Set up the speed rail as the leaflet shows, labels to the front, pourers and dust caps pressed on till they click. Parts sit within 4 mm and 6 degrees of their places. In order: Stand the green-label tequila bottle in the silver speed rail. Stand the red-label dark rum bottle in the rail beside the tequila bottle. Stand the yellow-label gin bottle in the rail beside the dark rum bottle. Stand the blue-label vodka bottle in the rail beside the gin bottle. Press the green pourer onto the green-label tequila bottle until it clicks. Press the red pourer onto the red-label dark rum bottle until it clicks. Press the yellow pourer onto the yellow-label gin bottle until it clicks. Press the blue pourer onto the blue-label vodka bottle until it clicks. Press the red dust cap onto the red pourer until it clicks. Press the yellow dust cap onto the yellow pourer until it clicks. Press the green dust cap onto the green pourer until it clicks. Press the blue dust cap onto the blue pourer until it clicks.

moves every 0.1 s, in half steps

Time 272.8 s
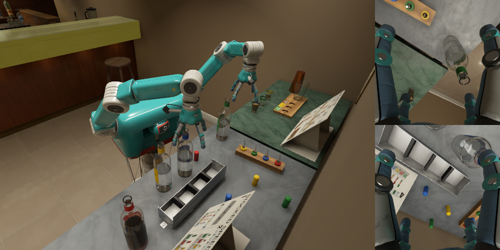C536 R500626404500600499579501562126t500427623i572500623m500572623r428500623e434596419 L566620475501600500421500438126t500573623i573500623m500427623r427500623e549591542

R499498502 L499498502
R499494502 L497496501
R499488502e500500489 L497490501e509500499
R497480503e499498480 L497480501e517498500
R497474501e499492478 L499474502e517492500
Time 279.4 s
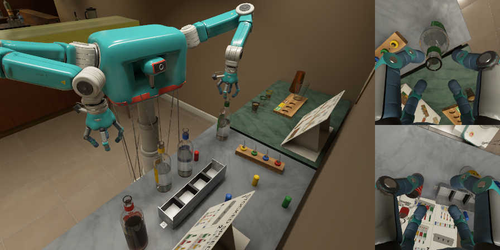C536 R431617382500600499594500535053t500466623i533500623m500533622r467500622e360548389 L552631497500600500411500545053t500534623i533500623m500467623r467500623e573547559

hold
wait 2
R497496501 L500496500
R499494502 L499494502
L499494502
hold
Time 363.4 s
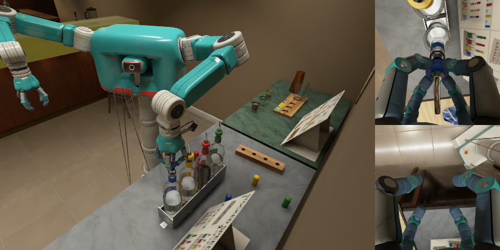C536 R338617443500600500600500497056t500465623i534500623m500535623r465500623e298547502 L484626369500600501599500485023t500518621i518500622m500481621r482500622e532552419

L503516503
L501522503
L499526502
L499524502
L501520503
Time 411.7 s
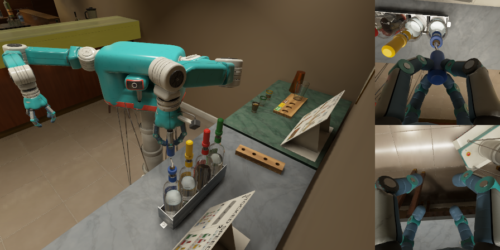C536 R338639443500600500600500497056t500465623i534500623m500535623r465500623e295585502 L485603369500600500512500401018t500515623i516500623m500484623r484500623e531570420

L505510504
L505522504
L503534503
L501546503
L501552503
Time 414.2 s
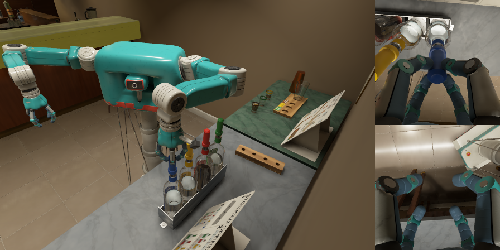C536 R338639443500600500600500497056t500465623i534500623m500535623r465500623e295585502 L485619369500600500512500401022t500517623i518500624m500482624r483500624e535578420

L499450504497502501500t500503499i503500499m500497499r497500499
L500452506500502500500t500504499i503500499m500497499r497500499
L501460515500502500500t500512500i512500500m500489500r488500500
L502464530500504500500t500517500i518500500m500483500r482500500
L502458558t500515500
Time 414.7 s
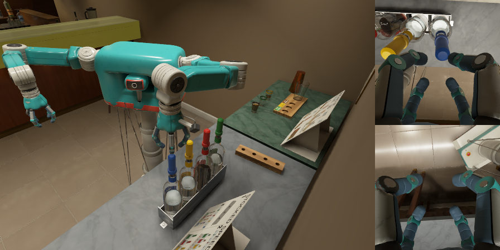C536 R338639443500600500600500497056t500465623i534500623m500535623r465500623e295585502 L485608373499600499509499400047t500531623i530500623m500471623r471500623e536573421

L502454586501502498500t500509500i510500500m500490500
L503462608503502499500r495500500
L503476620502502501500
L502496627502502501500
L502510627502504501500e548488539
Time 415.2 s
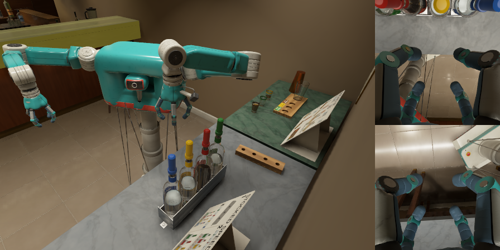C536 R338639443500600500600500497056t500465623i534500623m500535623r465500623e295585502 L486602404500600499507499400059t500536623i536500623m500464623r464500623e549568430

L502512616
L501508601
L498502574
L497496548502502501500
L500494523
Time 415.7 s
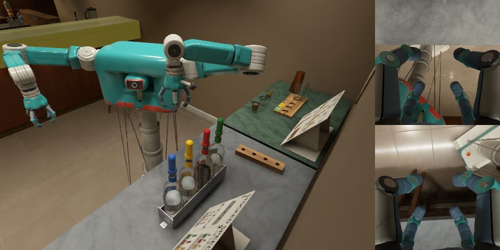C536 R338639443500600500600500497056t500465623i534500623m500535623r465500623e295585502 L486604424500600499506499400059t500536623i536500623m500464623r463500623e555565437

hold
hold
hold
hold
hold
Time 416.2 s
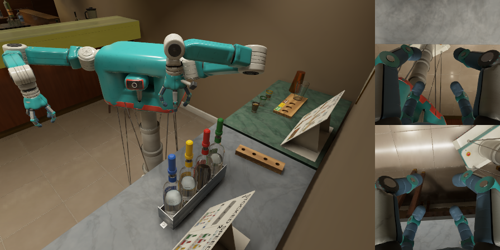C536 R338639443500600500600500497056t500465623i534500623m500535623r465500623e295585502 L486604424500600500505500400059t500536623i536500623m500464623r463500623e556565437

hold
hold
hold
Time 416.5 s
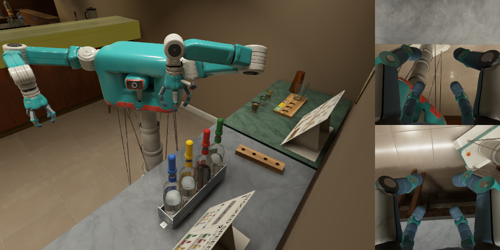C536 R338639443500600500600500497056t500465623i534500623m500535623r465500623e295585502 L486604424500600500505500400059t500536623i536500623m500464623r463500623e556565437

L499498502
done
